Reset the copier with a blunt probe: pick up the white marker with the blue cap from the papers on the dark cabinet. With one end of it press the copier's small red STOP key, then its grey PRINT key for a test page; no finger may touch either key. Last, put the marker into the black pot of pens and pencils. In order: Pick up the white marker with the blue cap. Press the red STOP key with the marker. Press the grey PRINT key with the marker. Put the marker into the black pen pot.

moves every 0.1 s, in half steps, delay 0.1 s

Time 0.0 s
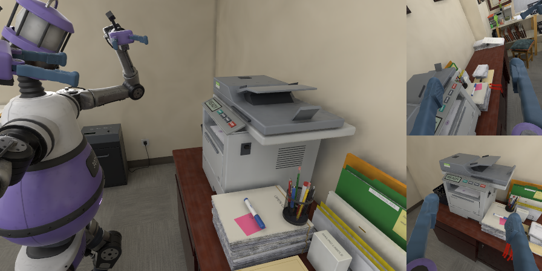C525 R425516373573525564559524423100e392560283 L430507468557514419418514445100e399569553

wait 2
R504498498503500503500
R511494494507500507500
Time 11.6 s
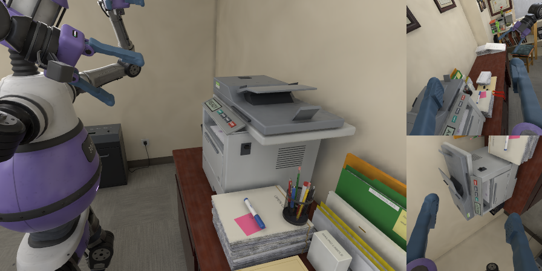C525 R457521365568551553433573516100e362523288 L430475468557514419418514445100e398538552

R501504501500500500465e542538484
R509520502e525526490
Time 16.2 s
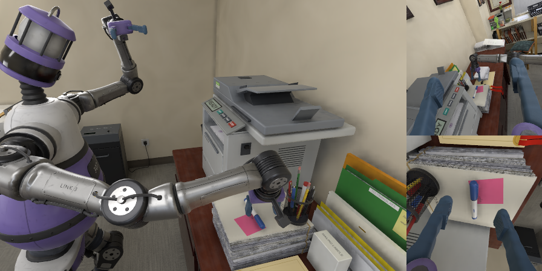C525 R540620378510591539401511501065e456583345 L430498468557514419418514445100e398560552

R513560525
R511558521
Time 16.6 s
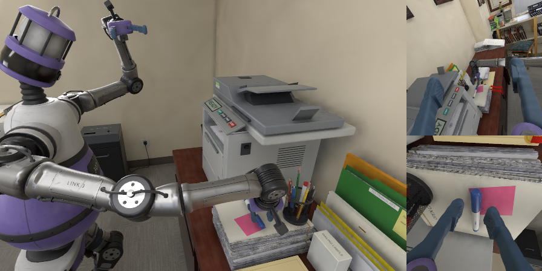C525 R542632383510591539401510501033e457586352 L430498468557514419418514445100e398560552

R503530505
R500520503
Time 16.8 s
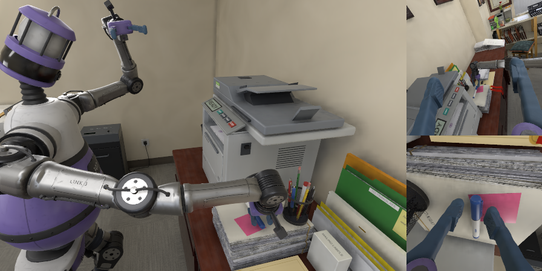C525 R543636384510591539401510501033e458586355 L430498468557514419418514445100e398560552

R500510500
hold
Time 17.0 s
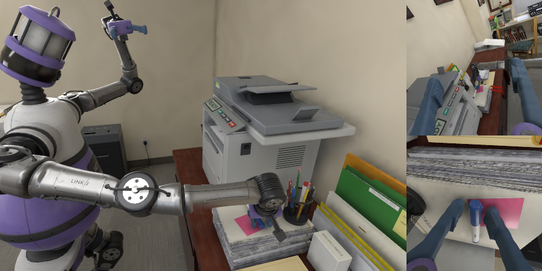C525 R543639384510592539401510501033e458587356 L430498468557514419418514445100e398560552

hold
hold
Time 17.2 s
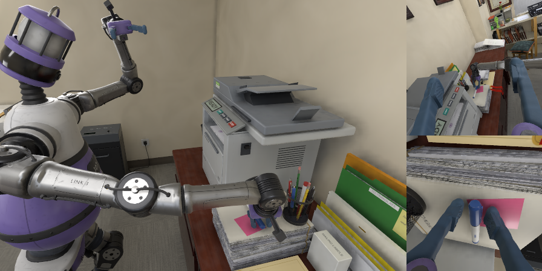C525 R543639384510591539401511501033e458587356 L430498468557514419418514445100e398560552

R500504500500500500467
hold
hold
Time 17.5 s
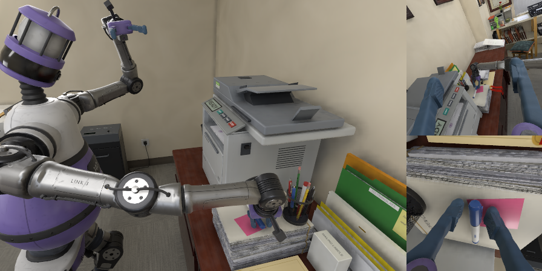C525 R543639384510591539401511501033e458587356 L430498468557514419418514445100e398560552

hold
hold
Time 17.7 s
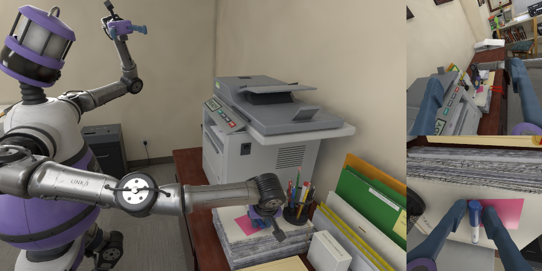C525 R543639384510592539401511501020e458587356 L430498468557514419418514445100e398560552

hold
R499494499
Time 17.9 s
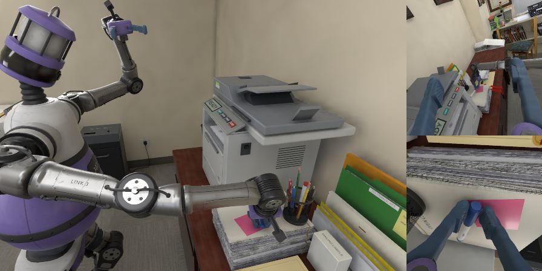C525 R543639384510591539401511501019e458587356 L430498468557514419418514445100e398560552

R496480496
R494462492
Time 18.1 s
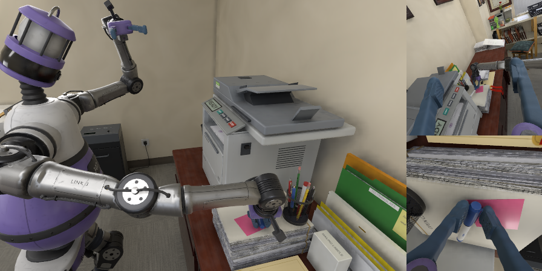C525 R543639384510592539401511501019e458587355 L430498468557514419418514445100e398560552

R492450491
R491448492
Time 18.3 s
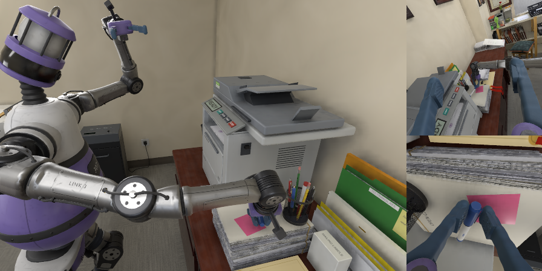C525 R542635384510592539401511501019e457587352 L430498468557514419418514445100e398560552

R491458495
R494472495
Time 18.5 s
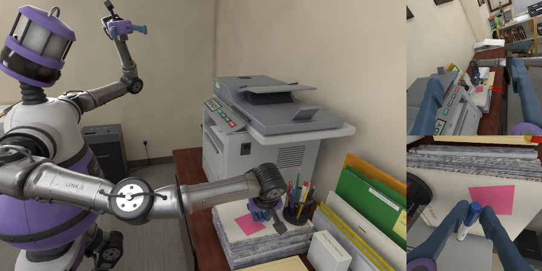C525 R542629383511592539401511501019e457586349 L430498468557514419418514445100e398560552

hold
hold
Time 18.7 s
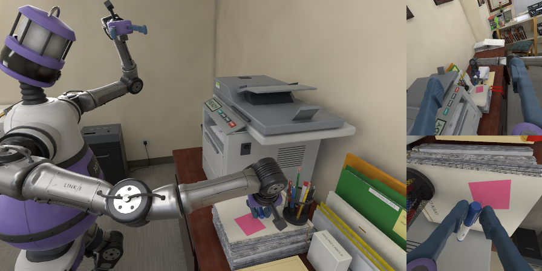C525 R541626382510592539401511501019e457586347 L430498468557514419418514445100e398560552

hold
R499488501490496493500
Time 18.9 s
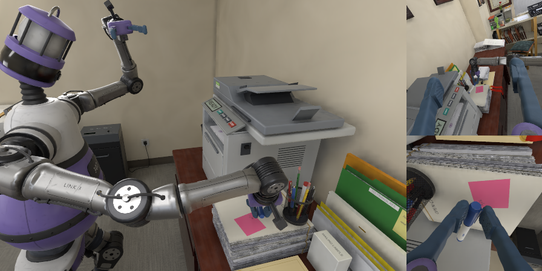C525 R541626382510592539401510501019e457585347 L430498468557514419418514445100e398560552

R496474504479492487500
R491456513468486479500
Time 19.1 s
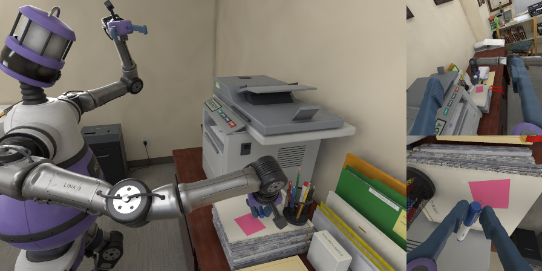C525 R541625382512592536401512500019e456585346 L430498468557514419418514445100e398560552

R483438522460480470500
R471416530456478466500
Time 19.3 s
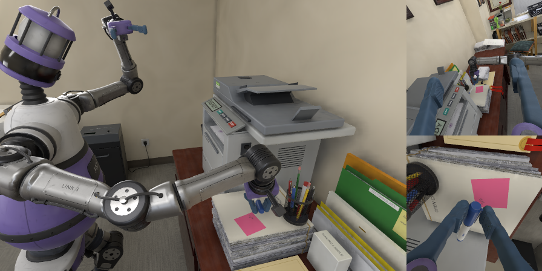C525 R540620383517595526402520493019e456585344 L430498468557514419418514445100e398560552

R464402532454478464500
R461394532454478467500
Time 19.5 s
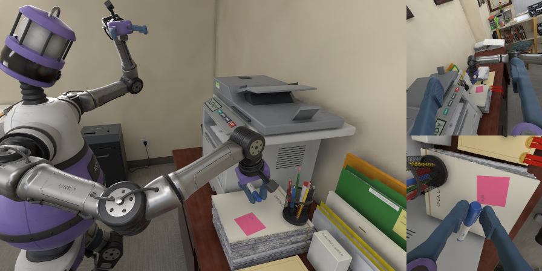C525 R537612386529595512407531481019e455583340 L430498468557514419418514445100e398560552

R459390528454480470500
R457388524456482471500
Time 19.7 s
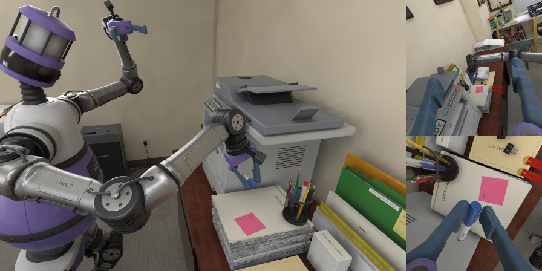C525 R532600390541591498414538467019e455578339 L430498468557514419418514445100e398560552

R457386521457482473500
R457384521456482474500e496418513
